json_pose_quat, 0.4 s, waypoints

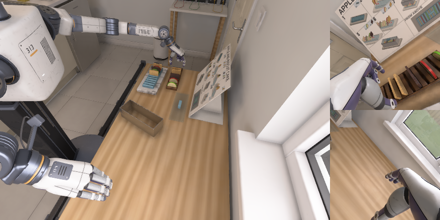R 369 -432 249, 0 0 -100, 100 0 0, 96, tips 15 -12 123, 21 106 124, 4 106 125, -13 107 122, -28 104 102. L 705 411 87, 0 0 -100, -96 27 0, 50, tips 15 -3 124, 15 -91 125, 6 -44 74, -10 -40 66, -22 -39 59. Base. Camera 562 -599 732, 5 67 -74, 100 -4 3
{"right": {"position": [0.369, -0.432, 0.249], "rotation": [0.000, 0.707, 0.707, -0.001], "gripper": 0.096, "thumb": [0.015, -0.012, 0.123], "index": [0.021, 0.106, 0.124], "middle": [0.004, 0.106, 0.125], "ring": [-0.013, 0.107, 0.122], "little": [-0.028, 0.104, 0.102]}, "left": {"position": [0.705, 0.411, 0.087], "rotation": [0.001, 0.604, -0.797, 0.000], "gripper": 0.050, "thumb": [0.015, -0.003, 0.124], "index": [0.015, -0.091, 0.125], "middle": [0.006, -0.044, 0.074], "ring": [-0.010, -0.040, 0.066], "little": [-0.022, -0.039, 0.059]}, "base": [0.000, 0.000, 0.000]}

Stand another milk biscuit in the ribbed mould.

{"right": {"position": [0.369, -0.432, 0.250], "rotation": [0.000, 0.707, 0.707, 0.000]}, "left": {"position": [0.706, 0.412, 0.064], "rotation": [-0.003, 0.605, -0.797, 0.000], "thumb": [0.015, -0.002, 0.124], "index": [0.015, -0.092, 0.125], "middle": [0.006, -0.043, 0.074], "ring": [-0.010, -0.041, 0.066], "little": [-0.021, -0.039, 0.059]}}
